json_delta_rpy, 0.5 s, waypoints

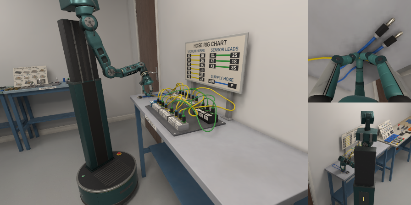R 275 338 901, 5 9 -99, -95 32 -2, 3, tips 0 -10 152, 8 5 152, -9 5 152. Base. Camera 1156 -603 1230, -63 71 -30, 76 65 -6

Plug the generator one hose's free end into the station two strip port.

{"arm": {"position": {"x": 0.0, "y": 0.0, "z": 25.0}, "grip": 0.00, "thumb": {"thumb_x": 0.0, "thumb_y": 10.7, "thumb_z": -5.8}, "index": {"index_x": -13.0, "index_y": -7.5, "index_z": -7.9}, "middle": {"middle_x": 13.4, "middle_y": -8.0, "middle_z": -7.9}}}
